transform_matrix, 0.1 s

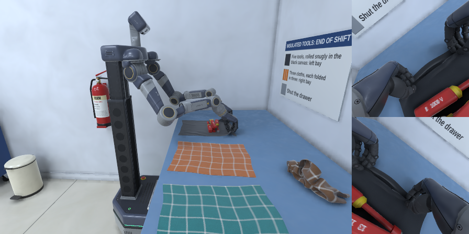R 624 -88 836, 2 13 -99, 99 14 4, 1, tips 15 39 125, 21 57 125, 4 53 125, -12 53 122, -28 54 110. L 628 85 835, 2 -13 -99, -99 14 -4, 5, tips 16 -36 124, 21 -57 125, 4 -53 125, -12 -57 121, -28 -53 110. Base. Camera 420 -1226 1282, -12 95 -30, 99 11 -4
right matrix: -0.139 0.990 0.022 0.624 0.983 0.135 0.126 -0.088 0.122 0.040 -0.992 0.836; gripper: 0.001; thumb: 0.015 0.039 0.125; index: 0.021 0.057 0.125; middle: 0.004 0.053 0.125; ring: -0.012 0.053 0.122; little: -0.028 0.054 0.110
left matrix: -0.146 -0.989 0.021 0.628 -0.982 0.142 -0.126 0.085 0.122 -0.039 -0.992 0.835; gripper: 0.005; thumb: 0.016 -0.036 0.124; index: 0.021 -0.057 0.125; middle: 0.004 -0.053 0.125; ring: -0.012 -0.057 0.121; little: -0.028 -0.053 0.110
base: 0.000 0.000 0.000

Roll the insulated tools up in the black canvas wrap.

right matrix: -0.138 0.990 0.021 0.621 0.983 0.135 0.127 -0.090 0.122 0.038 -0.992 0.834; gripper: 0.000; thumb: 0.015 0.044 0.125; index: 0.021 0.052 0.125; middle: 0.004 0.048 0.125; ring: -0.012 0.048 0.122; little: -0.028 0.049 0.110
left matrix: -0.145 -0.989 0.018 0.625 -0.982 0.142 -0.126 0.085 0.122 -0.036 -0.992 0.834; gripper: 0.000; thumb: 0.015 -0.040 0.124; index: 0.021 -0.053 0.125; middle: 0.004 -0.049 0.125; ring: -0.012 -0.053 0.121; little: -0.028 -0.049 0.110
